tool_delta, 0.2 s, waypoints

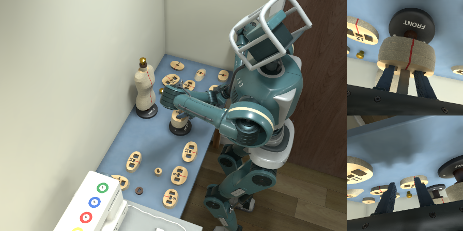R 185 1500 1308, -60 77 23, -36 0 -93, 38. L 41 1454 1191, -60 76 23, -36 0 -93, 38. Base. Camera 1567, 0 78 63, 100 0 0

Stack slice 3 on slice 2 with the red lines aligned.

R500500500 L501500491500500500507 B500500500
